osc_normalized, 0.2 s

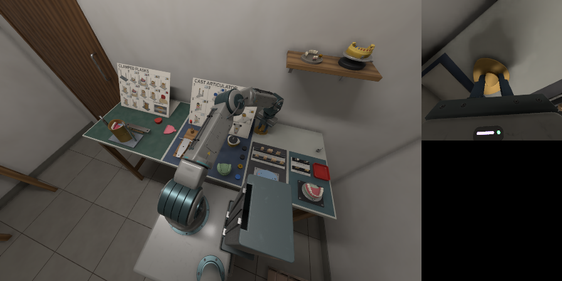R -210 -615 23, 0 0 -100, -85 52 0, 31. Base. Head -74 54. Camera -56 79 733, 17 -57 -80, -96 -28 0

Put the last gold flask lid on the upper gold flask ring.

[-0.004, -0.003, 0.000, 0.000, 0.000, 0.000, 1.00, 0.000, 0.000, 0.000, 0.000, 0.000]
